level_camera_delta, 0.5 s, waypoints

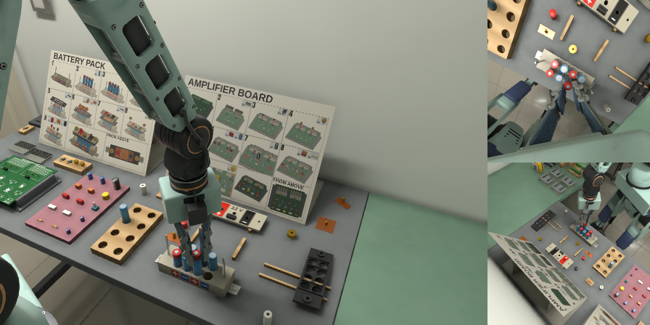R -83 573 476, 1 100 1, 94 -1 35, 17. Base. Camera 675, 1 59 80, 100 -2 0

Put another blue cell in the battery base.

R500512500500500500492
